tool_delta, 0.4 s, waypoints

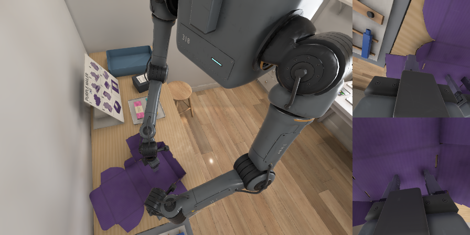R -84 915 323, 0 100 0, -60 0 80, 66. L -30 868 98, 1 100 -1, -58 2 81, 0. Base. Camera 930, 5 81 58, 100 -6 0

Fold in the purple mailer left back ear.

R498501508500500500501 L507558492479500500500 B500500500
